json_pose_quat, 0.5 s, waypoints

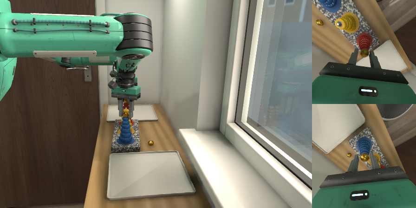R 539 66 150, -1 1 -100, -80 60 1, 35. L 588 260 152, 0 -1 -100, -45 89 0, 35. Base. Camera 304 -922 516, 33 89 -30, 94 -34 2
{"right": {"position": [0.539, 0.066, 0.150], "rotation": [0.003, 0.446, -0.895, -0.005], "gripper": 0.035}, "left": {"position": [0.588, 0.260, 0.152], "rotation": [0.001, 0.230, -0.973, 0.003], "gripper": 0.035}, "base": [0.000, 0.000, 0.000]}

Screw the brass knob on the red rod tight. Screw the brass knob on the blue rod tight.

{"right": {"rotation": [0.003, 0.106, -0.994, -0.005], "gripper": 0.017}, "left": {"position": [0.587, 0.260, 0.151], "rotation": [-0.001, -0.123, -0.992, 0.002], "gripper": 0.016}}
